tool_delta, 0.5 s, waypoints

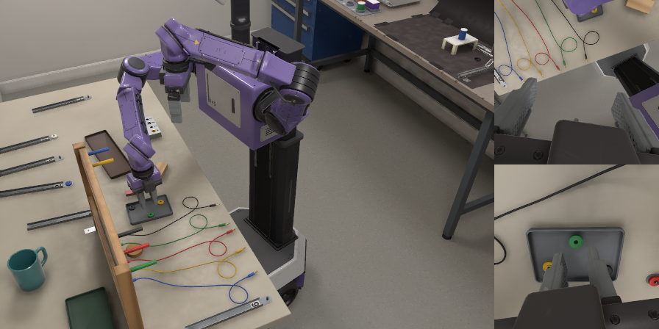R -317 1107 1151, 0 100 0, -85 0 -52, 28. L -182 753 1155, 0 100 0, 11 0 99, 94. Base. Camera 1169, 0 64 77, 100 0 0

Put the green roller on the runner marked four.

R501500545500500500500 B500500500
